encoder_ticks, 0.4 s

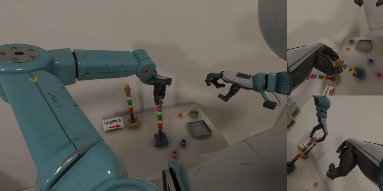R joints 91 60 -91 133 19 -30 68, 486 -77 312, 44 43 -79, 55 56 62, 30, tips 16 16 107, 16 78 107, 6 44 74. L joints 126 42 -118 112 80 -47 47, 523 132 282, -2 0 -100, -88 48 1, 30, tips 15 -24 125, 24 -69 126, 7 -70 126. Torso joints 280. Base. Camera 23 213 635, 84 -3 -55, -9 -99 -9
3088,2736,1017,3565,2259,1704,2824,30,16,16,107,16,78,107,6,44,74,3486,2526,711,3319,2959,1509,2587,30,15,-24,125,24,-69,126,7,-70,126,280,0,0,2048

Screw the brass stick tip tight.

3089,2735,1017,3565,2260,1704,2824,30,16,16,107,16,78,107,6,44,74,3474,2379,748,3315,2865,1158,3224,31,15,-24,125,24,-70,126,7,-69,126,280,0,0,2048
